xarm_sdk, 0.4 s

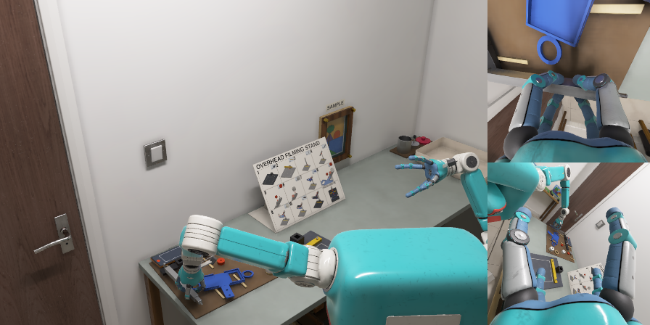R 390 -106 405, -28 96 -7, 96 28 1, 126, tips 0 -73 123, 72 0 123, 0 72 123, -72 0 123. L 265 648 51, 20 14 -97, -13 -98 -17, 24, tips 0 18 122, 19 0 122, 0 -20 123, -20 0 123. Base. Camera -1064 450 1253, 88 0 -47, -1 -100 -3
right.set_servo_cartesian([390.5, -105.9, 404.8, 172.6, -86.0, 113.9])
right.set_gripper_position(850)
right.move_thumb(0.0, -72.5, 123.2)
right.move_index(72.4, 0.0, 123.3)
right.move_middle(0.0, 72.4, 123.3)
right.move_ring(-72.4, 0.0, 123.3)
left.set_servo_cartesian([265.0, 647.7, 50.8, -170.3, -10.1, -9.1])
left.set_gripper_position(162)
left.move_thumb(0.0, 17.6, 121.9)
left.move_index(18.9, 0.0, 122.3)
left.move_middle(0.0, -19.9, 122.5)
left.move_ring(-19.6, 0.0, 122.8)
base.move(0.0, 0.0, 0.0)

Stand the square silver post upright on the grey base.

right.set_servo_cartesian([390.9, -105.8, 404.6, 172.2, -86.0, 114.2])
left.set_servo_cartesian([293.1, 607.3, 91.5, -181.1, -17.6, 4.4])
left.set_gripper_position(63)
left.move_thumb(0.0, -14.2, 96.9)
left.move_index(-23.1, 0.0, 82.9)
left.move_middle(0.0, 23.2, 83.3)
left.move_ring(24.1, 0.0, 81.6)
base.move(-0.1, 0.0, 0.0)
